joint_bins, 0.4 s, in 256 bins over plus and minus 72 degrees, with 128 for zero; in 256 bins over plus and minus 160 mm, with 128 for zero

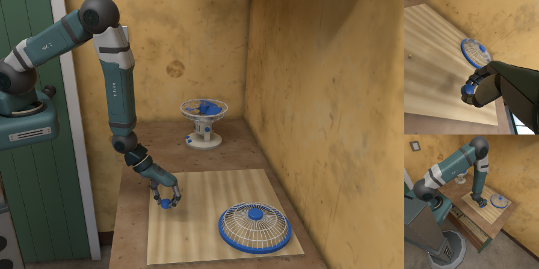R joints 45 52 128 -37 0, 383 -300 79, 0 0 -100, 71 -70 0, 23, tips 15 28 124, 24 66 125, 7 66 125. Torso joints 778. Base. Camera -33 -1189 777, 47 77 -43, 85 -52 1

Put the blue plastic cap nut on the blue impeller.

114 109 134 140 128 20 128 129 128 128 128 128 128 128 128 128 128 128 128
